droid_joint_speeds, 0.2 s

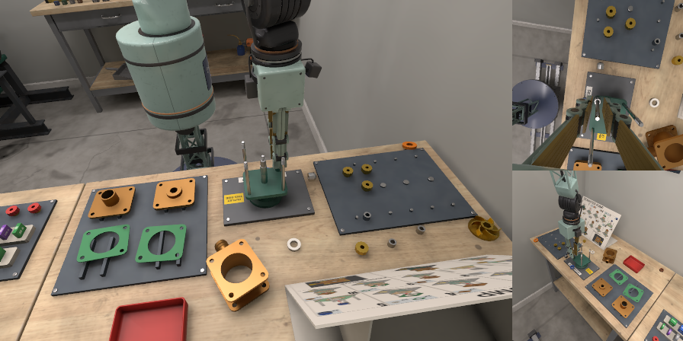R joints 64 41 121 0 18 -64, 317 -586 103, 0 0 -100, 0 -100 0, 25. Torso joints 243. Camera 234 -1087 563, 4 70 -71, 99 -12 -7

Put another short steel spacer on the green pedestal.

[0.00, -0.32, -0.04, 0.00, 0.37, 0.00, 0.86, 0.000]
